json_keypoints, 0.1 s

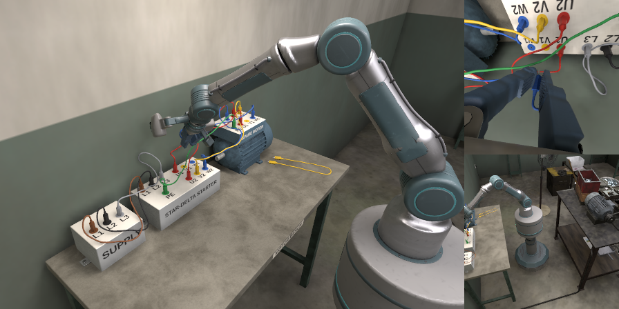R 658 350 208, 60 -4 -80, 7 100 0, 11. Base. Camera -196 765 731, 70 -50 -52, -56 -83 4
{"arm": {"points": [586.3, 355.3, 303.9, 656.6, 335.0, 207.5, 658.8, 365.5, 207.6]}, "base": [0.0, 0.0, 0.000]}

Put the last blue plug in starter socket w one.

{"arm": {"points": [596.0, 354.3, 298.7, 667.3, 339.6, 202.8, 668.7, 359.5, 202.9]}, "base": [-0.1, 0.0, 0.000]}
